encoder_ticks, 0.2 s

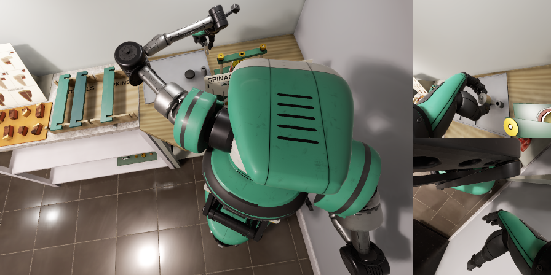R joints -39 37 -23 140 5 -112 3, 36 -255 785, -67 -59 -46, 40 23 -89, 96, tips 15 -12 123, 21 106 124, 4 106 125, -13 107 122, -28 104 102. L joints 119 75 -109 117 62 -102 103, 452 395 1069, 0 0 -100, -40 -92 0, 21, tips 15 -28 124, 24 -64 125, 6 -64 125, -10 -42 57, -22 -41 51. Torso joints 294. Base. Camera -212 14 1778, 33 24 -91, 43 -90 -8
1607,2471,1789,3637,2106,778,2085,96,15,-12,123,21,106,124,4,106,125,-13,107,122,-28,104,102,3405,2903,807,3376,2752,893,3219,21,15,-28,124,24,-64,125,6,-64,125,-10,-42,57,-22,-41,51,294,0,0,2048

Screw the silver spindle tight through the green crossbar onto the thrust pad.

1606,2472,1790,3637,2106,778,2085,96,15,-12,123,21,106,124,4,106,125,-13,107,122,-28,104,102,3436,2792,801,3312,2835,811,3350,5,16,-39,121,23,-58,123,6,-59,123,-10,-42,57,-21,-41,51,294,0,0,2048
